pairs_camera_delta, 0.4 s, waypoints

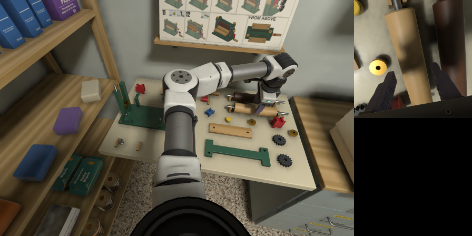R 348 -55 756, 3 51 86, 18 -85 50, 55. Base. Head 10 50. Camera 604, 0 -65 -76

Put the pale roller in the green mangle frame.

position x=+2 y=+21 z=+35 | base forward=+0 left=+0 turn_left=+0.0 | head pan=-0.1 tilt=+0.0
